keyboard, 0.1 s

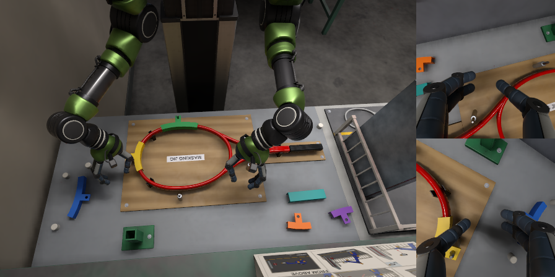R -285 749 254, 1 92 -39, -81 -22 -54, 50, tips 0 -34 146, 12 33 146, -12 33 147. L 119 683 216, -13 88 -45, -96 0 27, 34, tips 0 26 146, 12 -25 147, -12 -25 147. Base. Camera 825, 2 89 46, 100 -2 0

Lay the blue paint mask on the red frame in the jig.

R> a5 f1 s3 k3 q6 j2
